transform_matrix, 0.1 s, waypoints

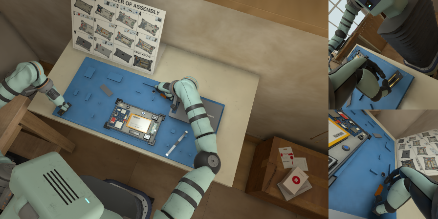R 632 -68 13, 0 0 -100, 29 96 0, 20, tips 14 16 91, 14 62 92, 5 36 62. L 409 311 28, 0 0 -100, 27 96 0, 0, tips 15 -31 91, 16 -48 92, 5 -37 62. Base. Camera 197 -206 996, 35 10 -93, 36 -93 3
right matrix: -0.957 0.290 -0.002 0.632 0.290 0.957 -0.001 -0.068 0.001 -0.002 -1.000 0.013; gripper: 0.020; thumb: 0.014 0.016 0.091; index: 0.014 0.062 0.092; middle: 0.005 0.036 0.062
left matrix: -0.962 0.274 -0.002 0.409 0.274 0.962 -0.001 0.311 0.002 -0.002 -1.000 0.028; gripper: 0.000; thumb: 0.015 -0.031 0.091; index: 0.016 -0.048 0.092; middle: 0.005 -0.037 0.062
base: 0.000 0.000 0.000

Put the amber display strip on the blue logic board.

right matrix: -0.957 0.290 -0.002 0.631 0.290 0.957 0.000 -0.068 0.002 -0.001 -1.000 0.007; gripper: 0.021; index: 0.013 0.062 0.092; middle: 0.005 0.037 0.062
left matrix: -0.962 0.272 -0.001 0.408 0.272 0.962 -0.004 0.311 0.000 -0.004 -1.000 0.029; thumb: 0.015 -0.030 0.090; middle: 0.005 -0.037 0.061
base: -0.001 0.000 0.000
